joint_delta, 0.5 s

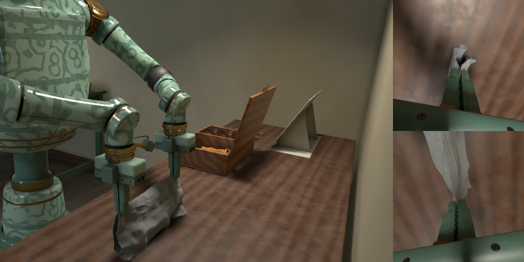R joints 64 26 -89 85 89 -90 0, 461 -123 121, 6 -1 -100, 100 -1 6, 2. L joints 49 23 -66 85 82 -105 -3, 460 119 121, 6 -1 -100, 100 0 6, 2. Torso joints 483. Base. Camera 903 -681 516, -41 87 -28, 89 45 7

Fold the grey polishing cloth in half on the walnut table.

R450529471583376538575500 L432537474589383558538501 B500500500
